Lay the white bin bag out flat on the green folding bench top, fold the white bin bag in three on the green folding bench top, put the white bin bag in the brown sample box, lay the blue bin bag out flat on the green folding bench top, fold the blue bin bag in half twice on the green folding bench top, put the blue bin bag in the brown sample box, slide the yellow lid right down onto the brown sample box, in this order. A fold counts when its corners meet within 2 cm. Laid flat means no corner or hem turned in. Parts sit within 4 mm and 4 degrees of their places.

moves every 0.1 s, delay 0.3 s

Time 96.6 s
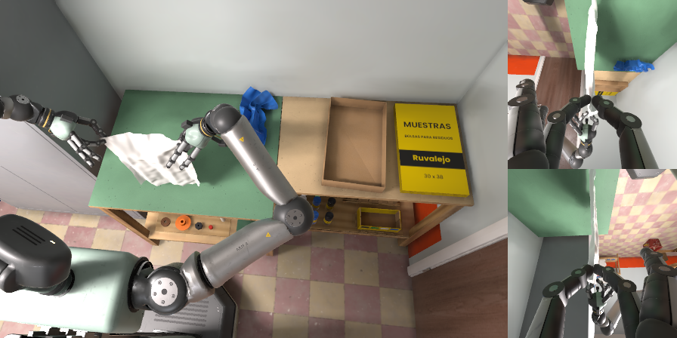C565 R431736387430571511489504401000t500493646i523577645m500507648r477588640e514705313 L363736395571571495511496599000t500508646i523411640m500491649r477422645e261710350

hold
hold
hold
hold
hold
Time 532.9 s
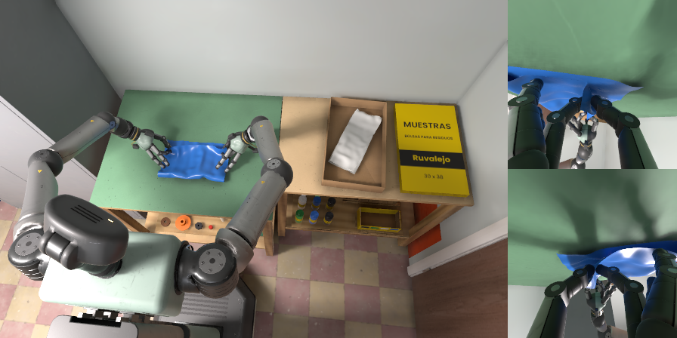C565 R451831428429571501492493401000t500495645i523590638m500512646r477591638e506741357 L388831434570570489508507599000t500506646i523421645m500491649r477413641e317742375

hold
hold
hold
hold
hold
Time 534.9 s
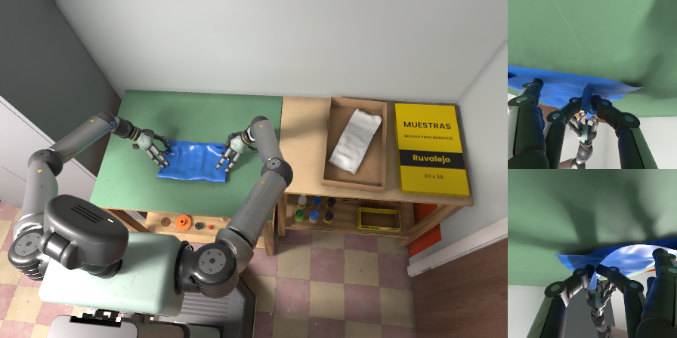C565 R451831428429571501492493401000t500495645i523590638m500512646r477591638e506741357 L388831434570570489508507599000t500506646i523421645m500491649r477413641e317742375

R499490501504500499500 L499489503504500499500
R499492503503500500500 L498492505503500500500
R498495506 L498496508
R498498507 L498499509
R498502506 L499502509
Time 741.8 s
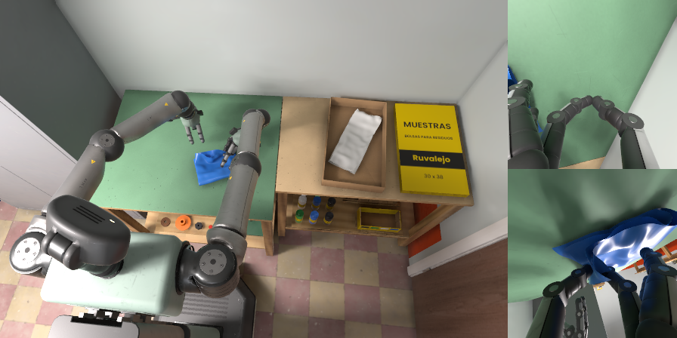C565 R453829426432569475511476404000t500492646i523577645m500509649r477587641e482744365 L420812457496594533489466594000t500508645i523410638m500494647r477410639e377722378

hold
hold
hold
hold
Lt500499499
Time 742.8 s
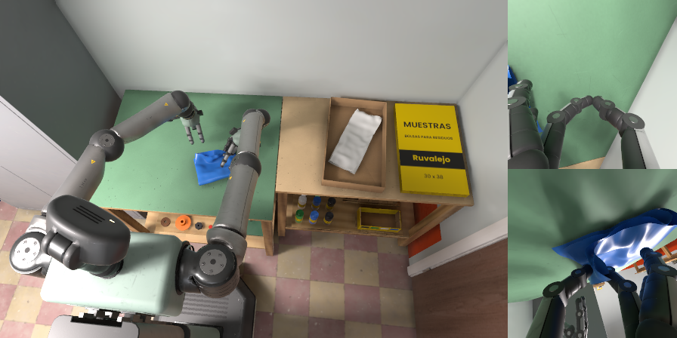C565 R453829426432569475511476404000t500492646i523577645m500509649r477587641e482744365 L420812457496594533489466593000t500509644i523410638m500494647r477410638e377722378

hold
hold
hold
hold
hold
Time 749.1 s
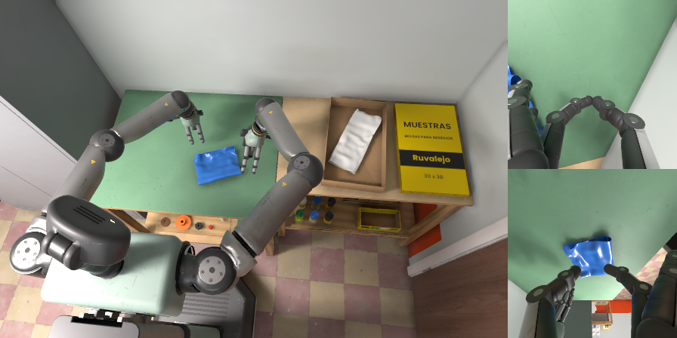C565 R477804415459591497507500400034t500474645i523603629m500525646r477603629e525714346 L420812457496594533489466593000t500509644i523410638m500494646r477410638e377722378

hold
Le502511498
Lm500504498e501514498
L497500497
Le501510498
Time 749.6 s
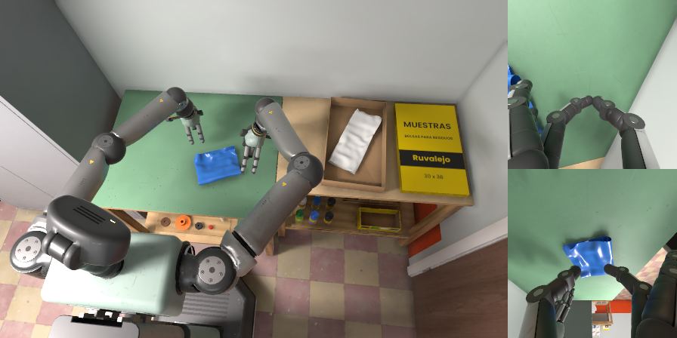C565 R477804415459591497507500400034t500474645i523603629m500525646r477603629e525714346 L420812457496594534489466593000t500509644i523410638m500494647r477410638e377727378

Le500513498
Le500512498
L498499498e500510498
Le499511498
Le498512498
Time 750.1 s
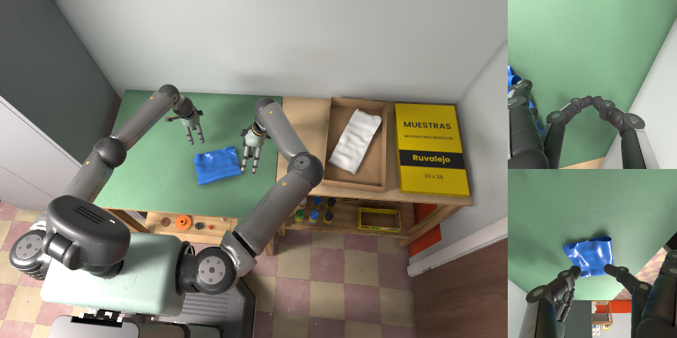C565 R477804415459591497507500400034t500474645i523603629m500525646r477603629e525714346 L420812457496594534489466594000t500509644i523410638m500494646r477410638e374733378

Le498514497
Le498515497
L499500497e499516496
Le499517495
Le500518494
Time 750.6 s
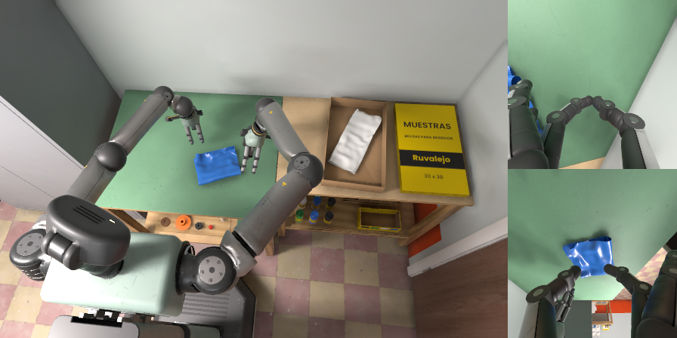C565 R477804415459591497507500400034t500474645i523603629m500525646r477603629e525714346 L420812457496594534489466593000t500509644i523410638m500494646r477410638e372740378

Le500519493
L498499498500500500500e501519492
Le501518492
L499499498e502518492
Le502517491
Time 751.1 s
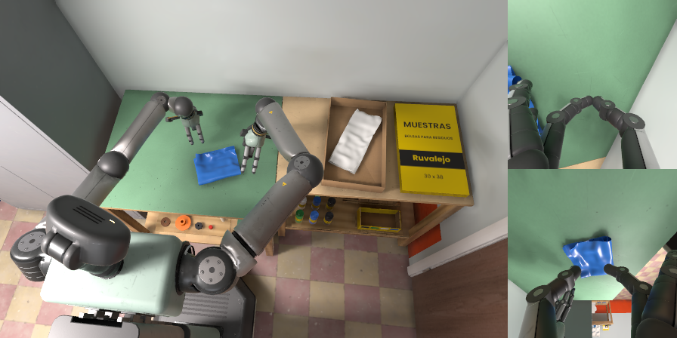C565 R477804415459591497507500400034t500474645i523603629m500525646r477603629e525714346 L420812457496594534489466593000t500509644i523410638m500494646r477410638e370751375

Le502516491
R497501501500500501500 L502499497
R494504504500498503500 L506501497t500499499
R489509509499495506500 L515502496m500503499
R485514514498492509500 L524504495
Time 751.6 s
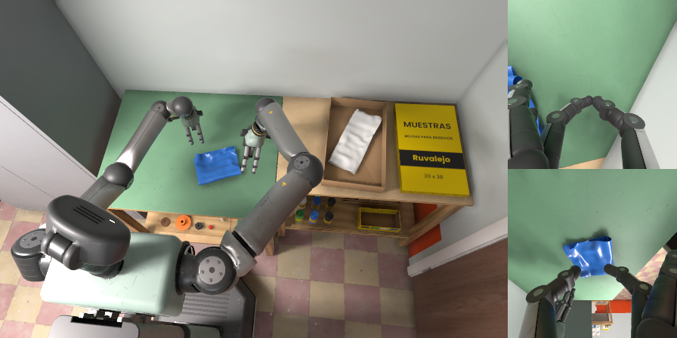C565 R477804415459591497507500400034t500474645i523603629m500525646r477603629e525714346 L420812457496594533489466594000t500509644i523410638m500494646r477410638e371761370

R482518517498490511500 L530505494500501500500
R480522519498489513500 L532506492
R481522516499491511500 L528507492500501500500
R483521512500493508500 L523508493t500498499
R489519506500496505500 L514508495
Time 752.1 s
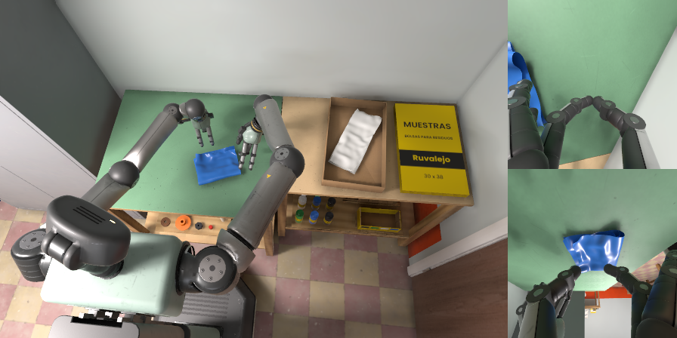C565 R469812422446583488520498402034t500474645i523603629m500525646r477603629e513720356 L433815455496594533490466594000t500509644i523410638m500494646r477410638e377758369

R492518501 L507509496
R496514499 L501508497
R497509498 L500505497
R498505497500500500500 Lm500504498
L498499497
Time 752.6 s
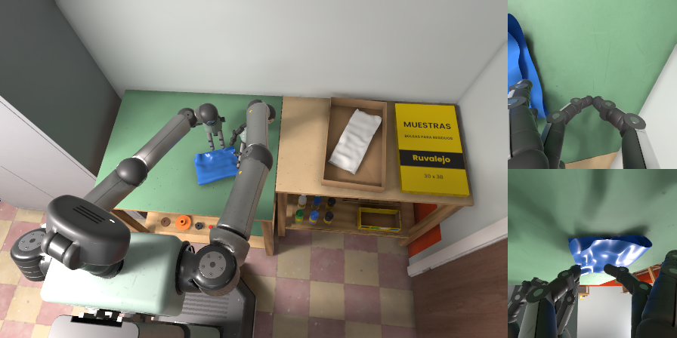C565 R463823427439577481530500405034t500474645i523603629m500525646r477603629e491733365 L442820454496594533491466594000t500509644i523410638m500494646r477410638e387751368

hold
hold
hold
hold
hold
R498498496 L497498497
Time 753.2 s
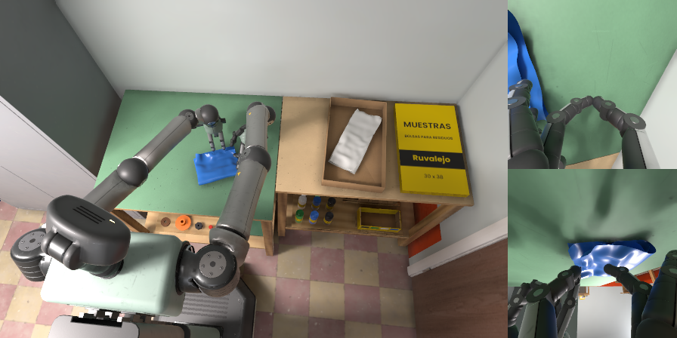C565 R463825427439576481530500405034t500474645i523603629m500525646r477603629e490735365 L442821453496594534491466594000t500509644i523410638m500495646r477410638e387751368

Lm500503499
L498498497
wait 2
R499500499 L498500498
R499502499 L498501498
R500504500 L498503498
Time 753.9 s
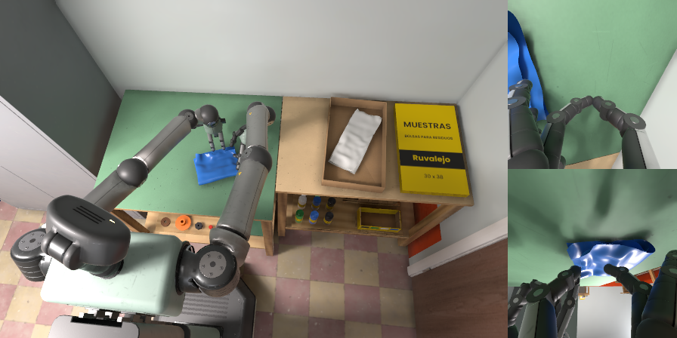C565 R462825427439577481530500405034t500474645i523603629m500525646r477603629e490735365 L442821453496594534491466594000t500509644i523410638m500494646r477410638e387751368

R500507500 L497506498
R500509500 L497508498
R499509500 L497507498
R499509499 L498506497
R499507498 L498505497
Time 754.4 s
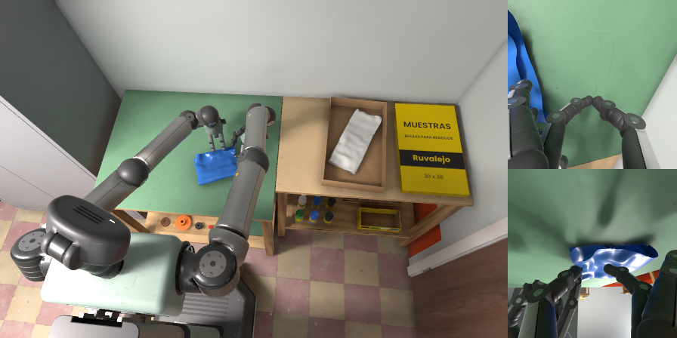C565 R463827428439577481530500405034t500474645i523603629m500525646r477603629e487738365 L442823453496594533491466594000t500509644i523410638m500494646r477410638e388751368

R499504497 L498503497t500496499i500499500m500506497r500499500
R499502498 Lt500494498i500503502m500510496r500503502
L498499497i500507504r500507504
Lt500494498i500507504r500506504
Li500507504r500507504
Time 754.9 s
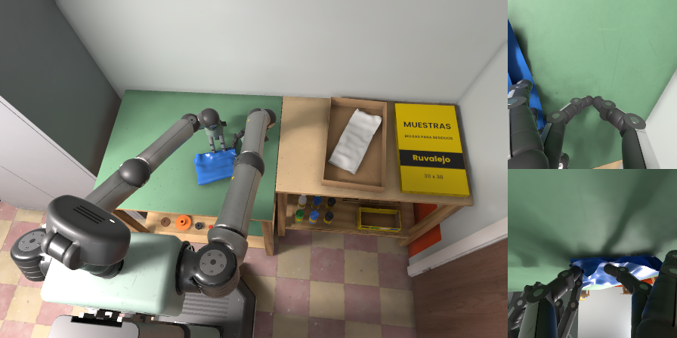C565 R463832428439576481530500405034t500474645i523603629m500525646r477603629e484743365 L442828454496594533491466594000t500509644i523409638m500495646r477409638e390750367

Rt500502500m500499500 Li500507503r500506503
Rt500505500m500496500 Lt500493498i500506503m500510495r500503502
Lr500503501
Rt500505500m500496500 Lr500503501
Rt500505500m500496500 Lr500502500
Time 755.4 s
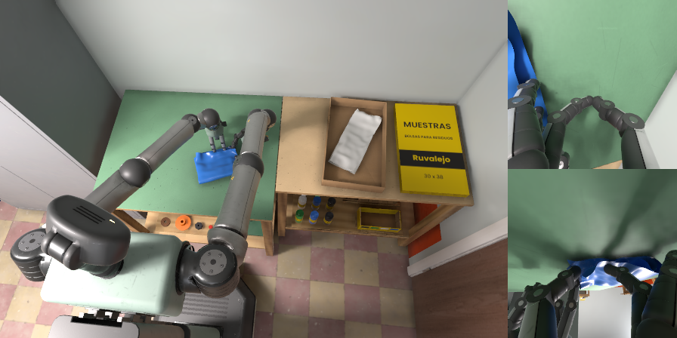C565 R463833429439576481530500405034t500474645i523603629m500525646r477603629e484744365 L442828454496594533491466594000t500508644i523418643m500495646r477417643e390749367

Rt500505500m500496500 Li500501500r500502501
Rt500505500m500496500 Lr500502501
Rt500505500m500496500
Rt500505500m500496500
Rt500505500m500496500
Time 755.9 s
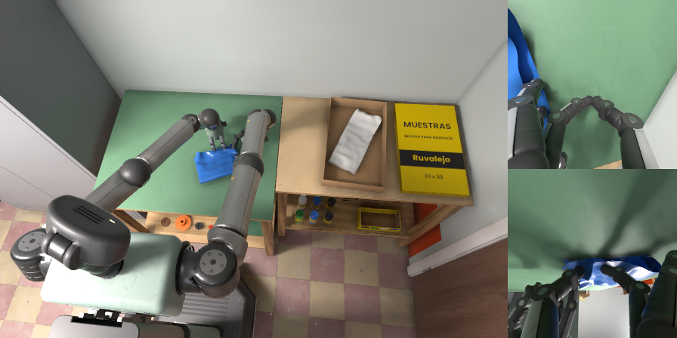C565 R463833429439576481530500405021t500481645i523603629m500519646r477603629e484744365 L442828454496594533491466594000t500507644i523422645m500495647r477421644e390749367

Rt500505500m500496500
Rt500505500m500496500
Rt500505500m500496500
Rt500505500m500496500
Rt500505500m500496500
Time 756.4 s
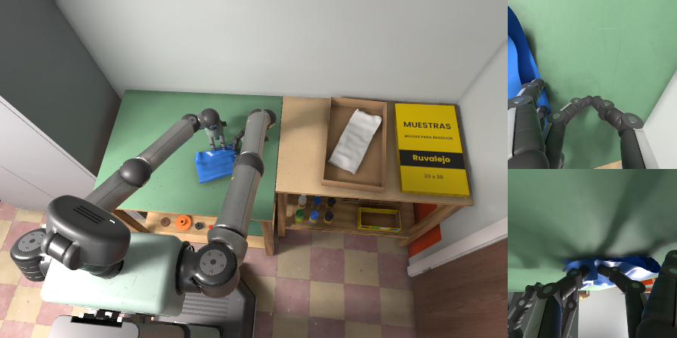C565 R463833429439576481530500405009t500487645i523603629m500514646r477603629e484744365 L442828454496594533491466594000t500507644i523423645m500495647r477421645e390749367

Rt500505500m500496500
Rt500505500m500495500
Rt500506500m500494500
Rt500505499m500493499
Rt500507497m500492497r500499501
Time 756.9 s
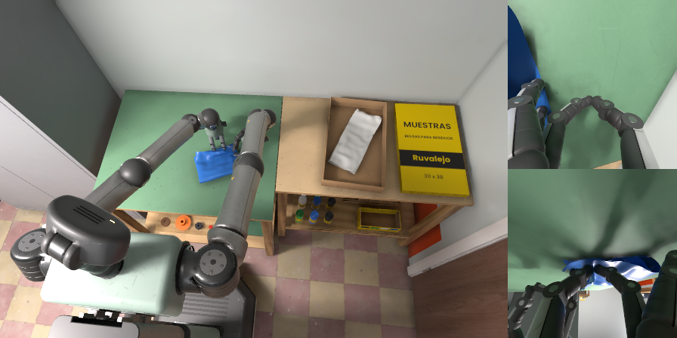C565 R463833429439576481530500405000t500493646i523603629m500510647r477603629e484744365 L442828454496594533491466594000t500507644i523423645m500495647r477421645e390749367

Rt500511495i500497503m500486494r500496504
Ri500493506m500485494r500494505
Rt500511495i500492506m500485494r500494505
Ri500493506r500494505
R499498496i500494505r500494505
Ri500493504r500493505
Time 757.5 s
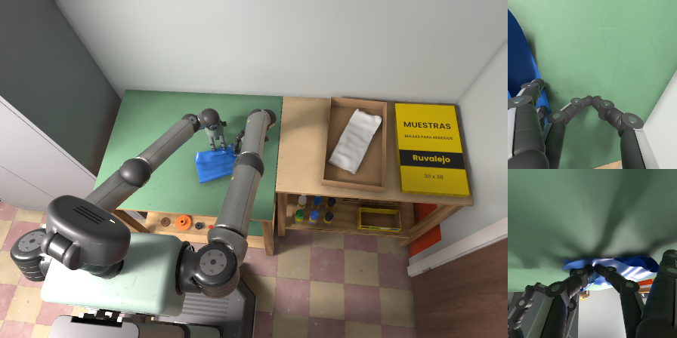C565 R463833429439577481530500405000t500494647i523599633m500510648r477598633e484744365 L442828454496594533491466594000t500507644i523423645m500495647r477421645e390749367

R499498496r500494504
Ri500498502
Rr500495503
R498499496r500495503
Ri500500499r500495503
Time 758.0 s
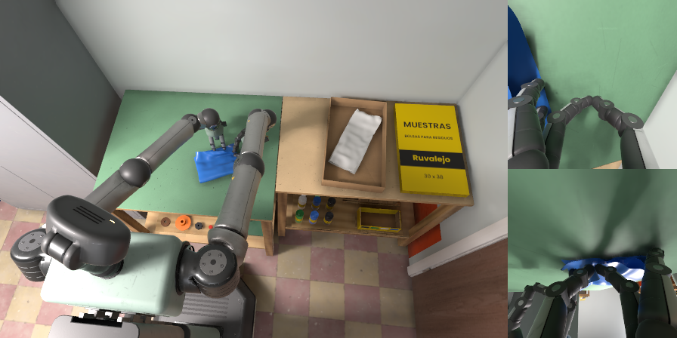C565 R463833428439577481530500405000t500495646i523588641m500510649r477590639e484744365 L442828454496594533491466594000t500507644i523423645m500495647r477422645e390749367

R499498497t500508496i500499500m500487494r500498501
R499498497t500508497m500489495r500501499
R499498496i500497502m500487495
Rt500507497i500499501m500489496r500502498e496504500
R499498497i500501499r500503498
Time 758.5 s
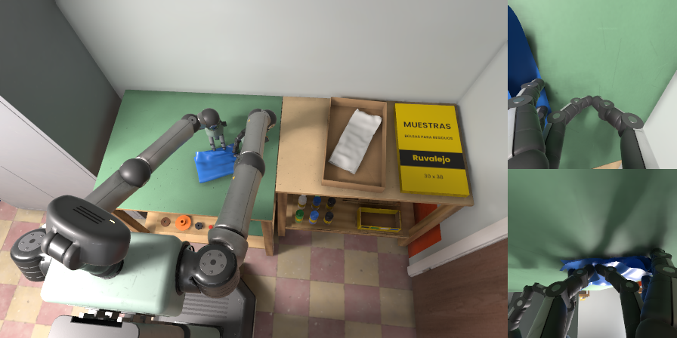C565 R463833428439577481530500405000t500495646i523588640m500510649r477584643e485743365 L442828454496594533491466594000t500507644i523423645m500495647r477422645e390749367

Ri500502498r500504498
Ri500503498r500504498
hold
Rr500501499
hold
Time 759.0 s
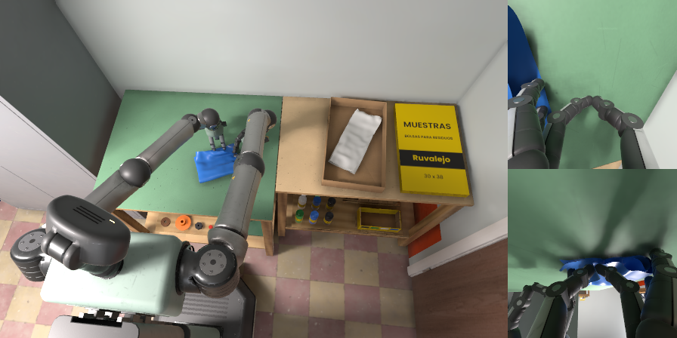C565 R463833428439577481530500405000t500495646i523588640m500511649r477589640e484743365 L442828454496594533491466594000t500507644i523423645m500495647r477422645e390749367

R499498497
hold
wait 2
Rm500488495r500499500
Ri500499501r500499501
Rr500499501
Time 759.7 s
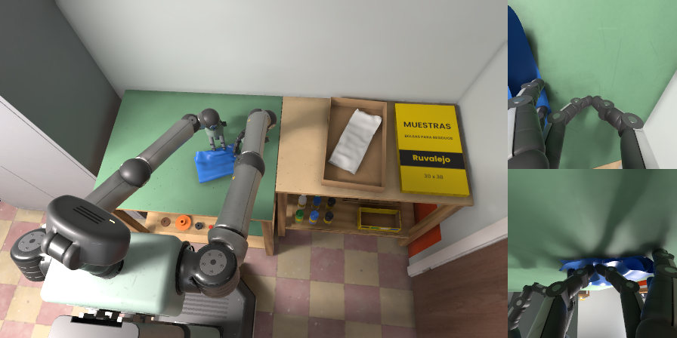C565 R464833427439576481530500405000t500495646i523590639m500511649r477590638e484743365 L442828454496594533491466594000t500507644i523423645m500495647r477422645e390749367

Ri500498501r500499501
Rt500508497i500499500r500498501
Rm500487495r500498501
Ri500498501r500498501
Rt500508496
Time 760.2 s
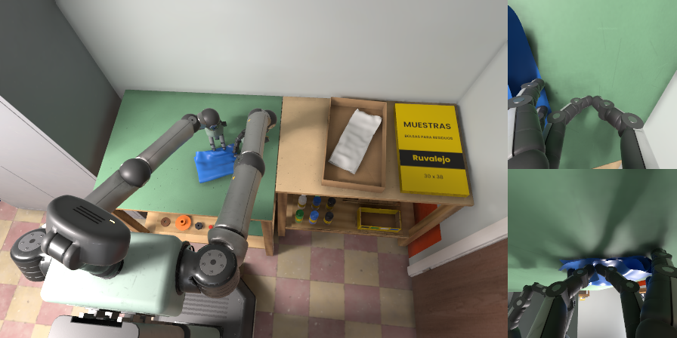C565 R464833427439576481530500405000t500495646i523589640m500511649r477589639e484743365 L442828454496594533491466594000t500507644i523423645m500495647r477422645e390749367

R498498498i500497502m500486494r500498501
R497497500
R497496502t500506497i500499500m500489495r500499500
R497497504i500502499r500502499
R497498504i500503498r500503498
R497499503i500504498m500489496r500504498
R498499502t500507497
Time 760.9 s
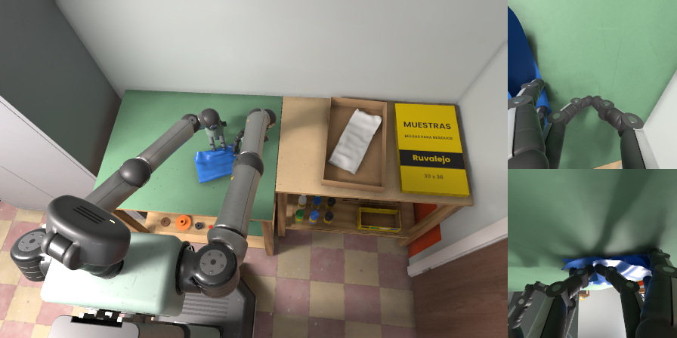C565 R463832429439577481530500405000t500495646i523586641m500511649r477586641e483744365 L442828454496594533491466594000t500507644i523423645m500495647r477422645e390749367

R498499499
Rm500488495
hold
Ri500499500r500499501
Ri500498501
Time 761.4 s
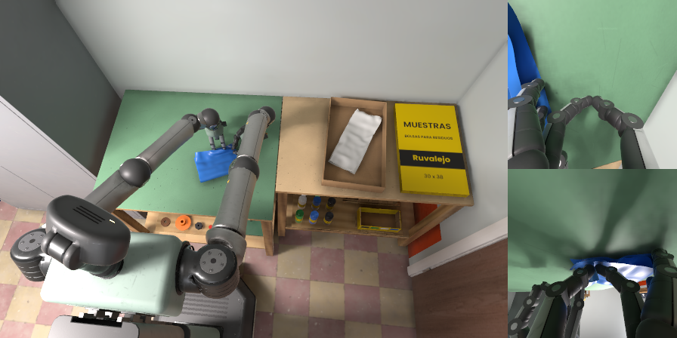C565 R462833432439577480530500405000t500495646i523590639m500511649r477590639e480749364 L442828454496594533491466594000t500507644i523423645m500495647r477422645e390749367

Rm500487495r500498501
R498497496i500499501
Rt500508497i500499501r500498501
R498497496i500498501
Rr500498501
Ri500498501
Rt500508496m500486494r500498501
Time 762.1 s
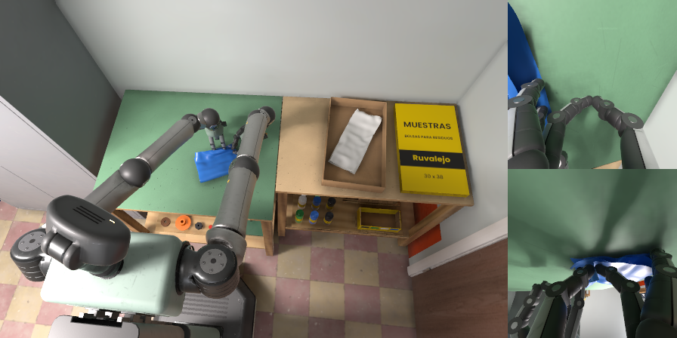C565 R462832432439576481530500405000t500495646i523588640m500511649r477588640e480748364 L442828454496594533491466594000t500507644i523423645m500495647r477422645e390749367

Ri500498501r500498501
hold
Ri500498501r500498501
Ri500498501m500485494r500498501
Ri500499501m500486494r500499501
Rt500502498i500506497m500492496r500506497e502498500
Rt500492499i500513492m500500498r500512492
Rt500488499i500513491m500505498r500513491
Rt500487499i500512491m500506498r500513490
Rt500492500i500509493m500505500r500509493
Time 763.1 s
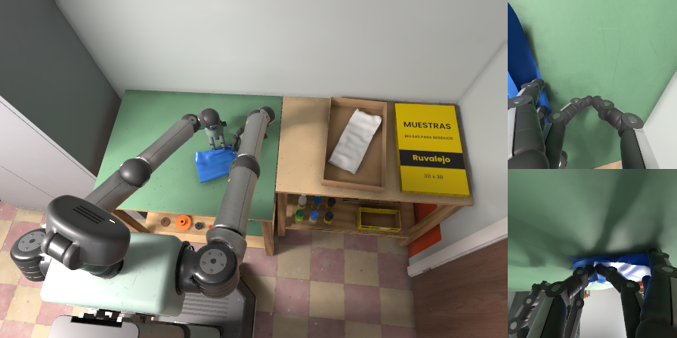C565 R462832432439577481530500405000t500495646i523587641m500511648r477587641e480747364 L442828454496594533491466594000t500507644i523423645m500495647r477422645e390749367

hold
hold
Rr500501499
Re503501499
R498498497 Le498503499
hold
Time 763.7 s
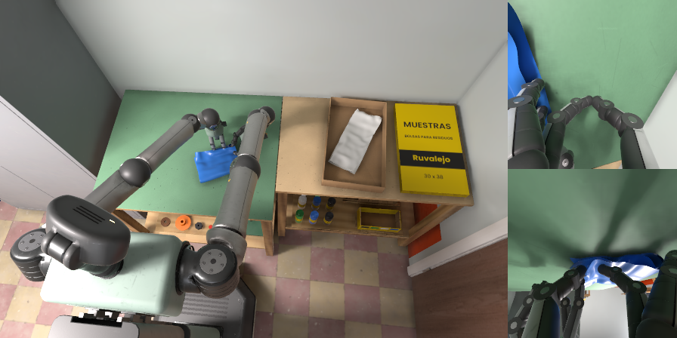C565 R462832432439577481530500405015t500483645i523603629m500516647r477602630e481747365 L442828454496594533491466594000t500507644i523423645m500495647r477422645e390749367

R498498498
R498498498
R498499498
R497498500501501498500e501500500
R496498501501502497500e502492502
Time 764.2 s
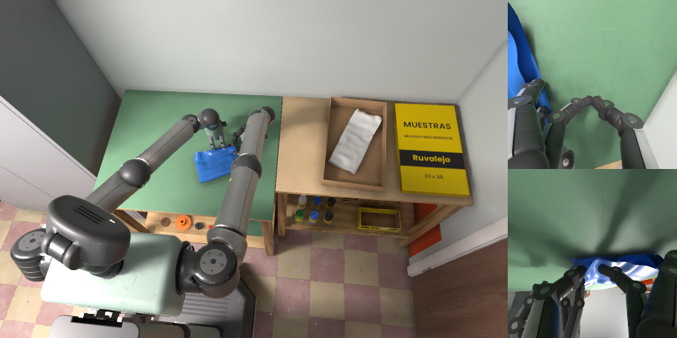C565 R462832432439577481530500404016t500483645i523602629m500516647r477602629e482747364 L442828454496594533491466594000t500507644i523423645m500495647r477422645e390750367

R496497504502504497500e501494502
R495499505502504496500e498498501
R494498507502504495500e495496502
R494498506502504495500
R495499504502503496500
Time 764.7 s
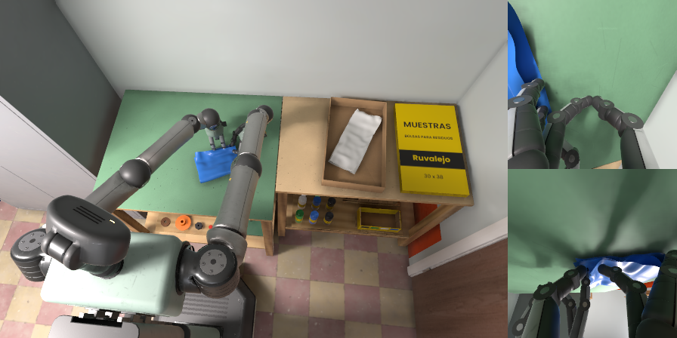C565 R461833434440579484527500404016t500483645i523602629m500516647r477602629e482745365 L442828454496594533491466594000t500507644i523423645m500495647r477422645e390750367

R497499502501503497500
R498500500
R498500498
hold
hold
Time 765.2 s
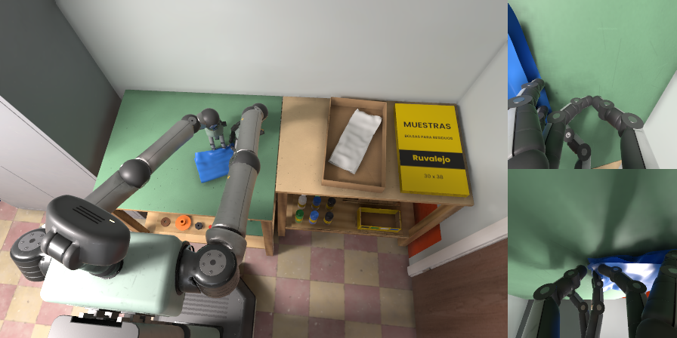C565 R459833439446583490521501402016t500483645i523602629m500516647r477602629e481742366 L442828454496594533491466594000t500507644i523423645m500495647r477422645e390750367

R499498497
hold
hold
hold
hold
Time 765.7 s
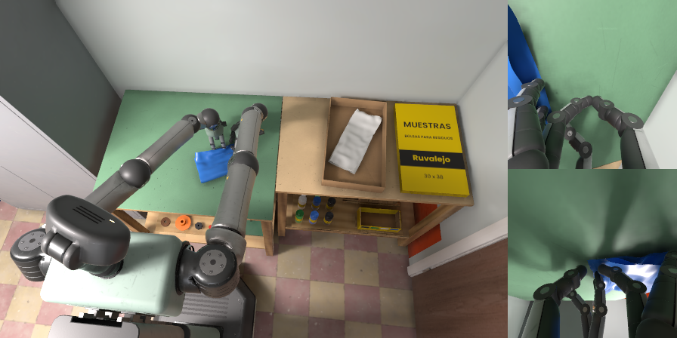C565 R459834439446584490520501402016t500483645i523602629m500516647r477602629e480743366 L442828454496594533491466594000t500507644i523423645m500495647r477422645e390750367

L497497497
L497495497
L498493498
L498490497
L498489497
L497492498
L497493498
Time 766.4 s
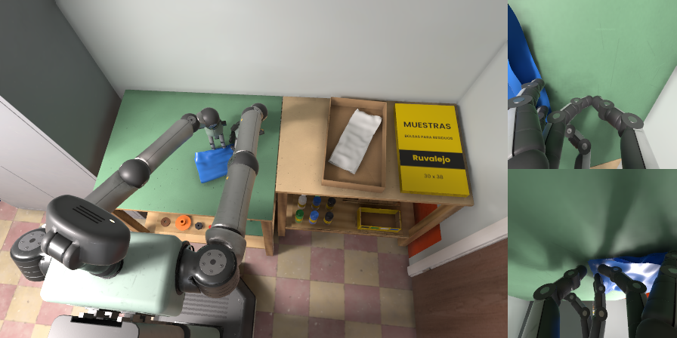C565 R459834439446584490520501402016t500483645i523602629m500516647r477602629e480744366 L442826454496594534491466594000t500507644i523423645m500495647r477422645e389751367

R499496496 L496493498
R499493496 L496492498
R499489497 L494488498
R501485496501500499500t500498500m500502500e503489502 L492484498t500497499i500499500m500506498r500499500
R506480493501499498500t500494500m500506500e510481502 L488482498t500498499i500494497m500505498r500494497
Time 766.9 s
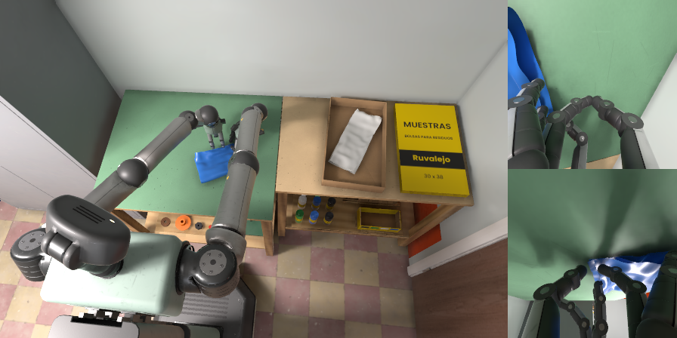C565 R459833439446584490520501402016t500483645i523602629m500516647r477602629e480743366 L442822454496594534491466594000t500507644i523423645m500495647r477422645e387751367

R512477490500498497500t500491500m500509500e517475500 L484481497i500491496r500492496
R520474487500498496500e522471498 L480482496i500491495r500491495
R527472484500497495500 L476483496500501500500i500493496r500493496
R530471483500496494500 L474484495i500495497m500505498r500495497
R530471483501496494500 L474484495
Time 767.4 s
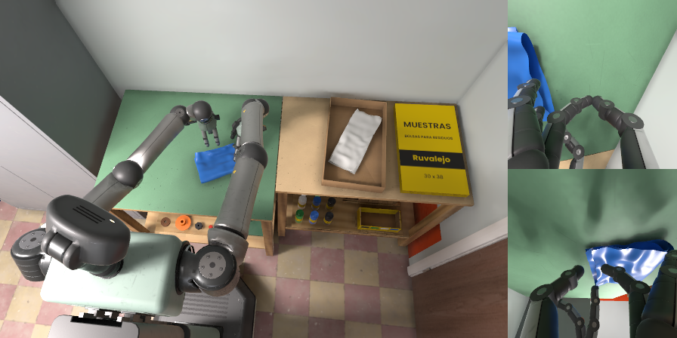C565 R464824437449585490522502402028t500477645i523602629m500522647r477602629e487732367 L436814453496594534491466594000t500508645i523416642m500494647r477416642e381756368

R528473485501497494500e513479494 L476486496t500498499r500498499
R524477487500497495500e505487497 L480488496
R515484490499498497500e499493499 L486492497
R509491493499499498500e497498501 L491495498m500504498
hold
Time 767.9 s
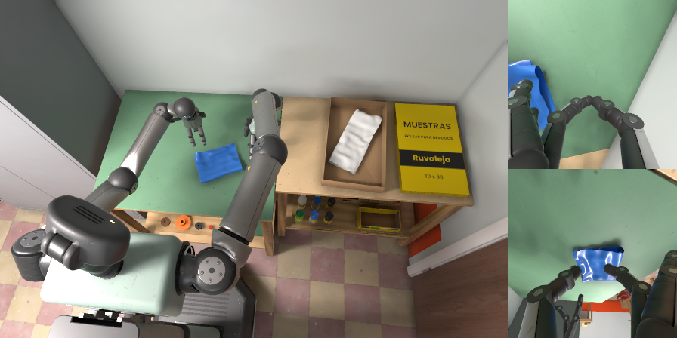C565 R480809430459590489528501404034t500473645i523602629m500525647r477602629e501714362 L423806451497594534492466594000t500508645i523410639m500494647r477410639e374765367

R499498498 L498498499
hold
hold
hold
Lt500498499
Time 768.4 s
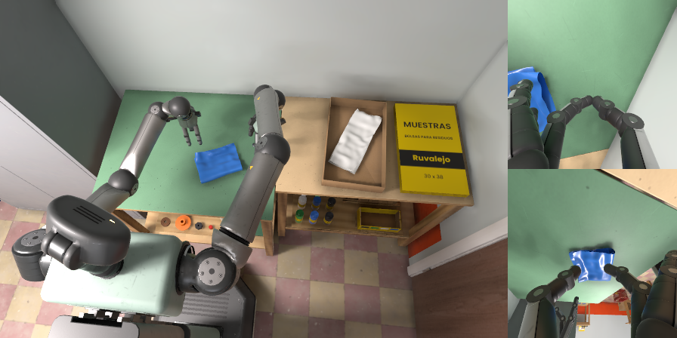C565 R484806428461591488529500404034t500473645i523602629m500525647r477602629e503711361 L420804451497594534492466594000t500508645i523410639m500494647r477409639e374767366

R499500500 L500499499
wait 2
R499499499
L499499498
Lt500499499
Le498494504
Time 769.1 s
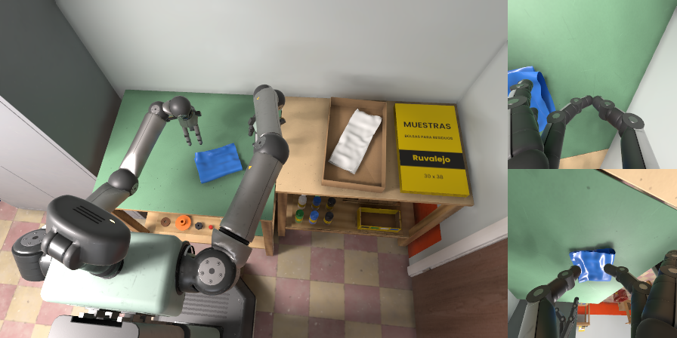C565 R484807429461591488529500404034t500473645i523602629m500525647r477602629e502711361 L421804451497594534492466594000t500508645i523410639m500494647r477409639e374766366

L499499499e498487508
Le497482512
Lt500498499e497480514
Le496478514
Le495477513
L499498498e495477512
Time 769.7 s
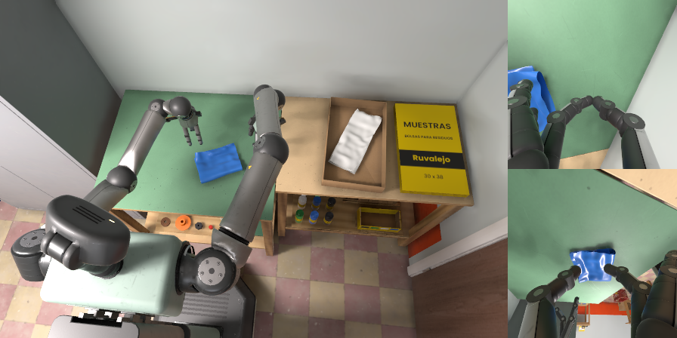C565 R484807429461591488529500404034t500473645i523602629m500525647r477602629e502711361 L421804451496594534492466594000t500509644i523410639m500494647r477409639e373763368

L499498498500500499500e495478511
Le495478511
L499498499500500500500e497479509
Le498478508
Le498479507
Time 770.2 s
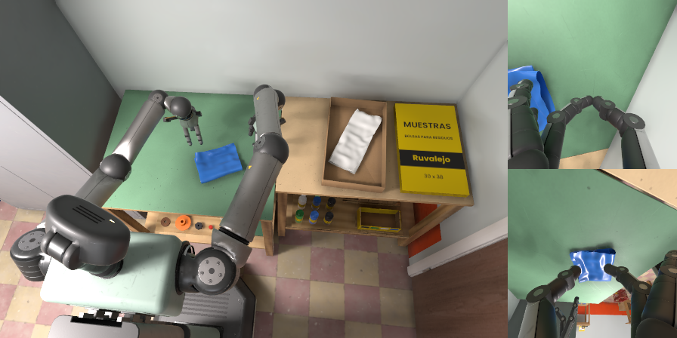C565 R484807429461591488529500404034t500473645i523602629m500525647r477602629e502711361 L421804451497594534491466594000t500509644i523410639m500494647r477409639e371752374

Le498481506
L498499498e498483505
Le500483504
Le501484503
Le502482503
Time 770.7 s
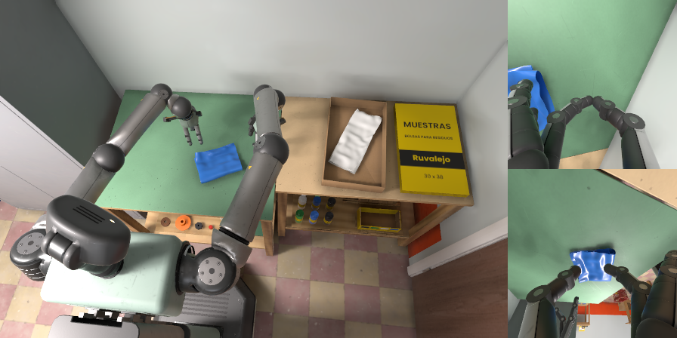C565 R484807429461591488529500404034t500473645i523602629m500525647r477602629e502711361 L421804451496594534491466594000t500509644i523410639m500494647r477409639e369742378

Le503484502
L499498499e503484501
Le504482501
Le504483501
Le505483500
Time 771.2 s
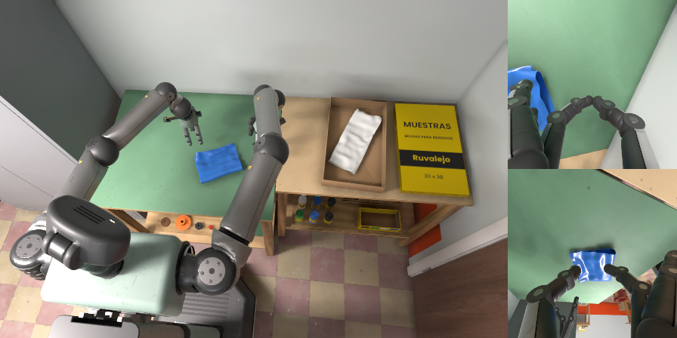C565 R484807429461591488529500404034t500473645i523602629m500525647r477602629e502711361 L421804451496594534491466594000t500509644i523410639m500494647r477409639e368733380

Le505484499
Le505484499
Lm500503498e505484499
R496499497e495504502 L495498495500501499500t500502500i500497498m500499499r500498498e496480501
R493500495e499504501 L490498490500502498500t500510500i500492494m500490500r500493494e484477505
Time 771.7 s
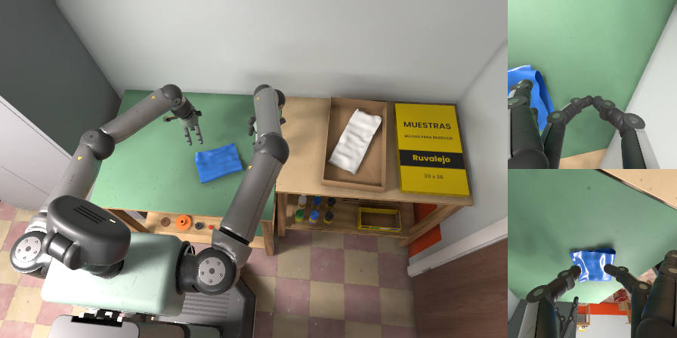C565 R484806429461591488529500404034t500473645i523602629m500525647r477602629e502711361 L421804452496594534491466594000t500509644i523410639m500494647r477409639e368724381

R489503489e505505498 L481496481498502497500t500517501i500489492m500482501r500489491
R483505486e508505496 L474496472497503494500i500491493m500483501r500491493
R479505484e509504495 L468493467497505493500i500494495
R476506482499500499500 L464493463497506493500t500505500m500496500r500497498
R476507481 L463493460496506492500t500502500
